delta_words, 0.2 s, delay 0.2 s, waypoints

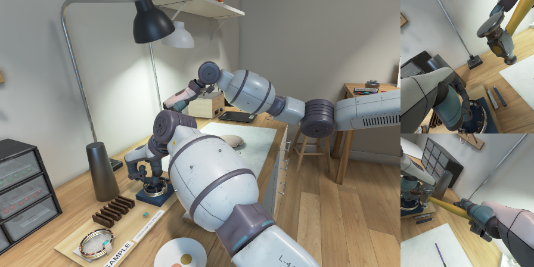R -115 289 779, -13 99 5, -99 -13 -6, 0, tips 83 119 97, 33 54 71, 7 54 66. L -196 382 550, -11 99 6, 93 12 -33, 0, tips 24 -48 133, 28 -65 135, 9 -55 79. Base. Camera 426, -2 38 93, 100 6 0

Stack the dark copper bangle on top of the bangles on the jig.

R up 1 tipaway 0t501499501i500502499m500501500 L down 8 tipaway 1t501490495i502509495m500500500 B500500500
